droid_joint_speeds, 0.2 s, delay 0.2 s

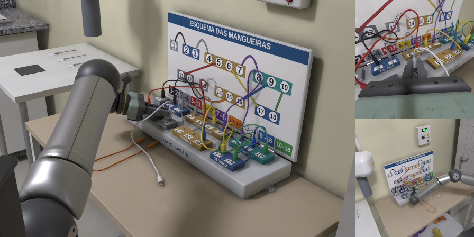R joints 5 68 24 60 -99 89 -56, 751 -132 93, 18 -95 -26, -98 -19 0, 11. Torso joints 457. Base. Camera -427 -232 639, 90 5 -43, 6 -100 1

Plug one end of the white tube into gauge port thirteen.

[-0.01, 0.05, -0.02, -0.03, 0.00, -0.01, 0.02, 1.00, -0.001, 0.000, 0.000, 0.00]
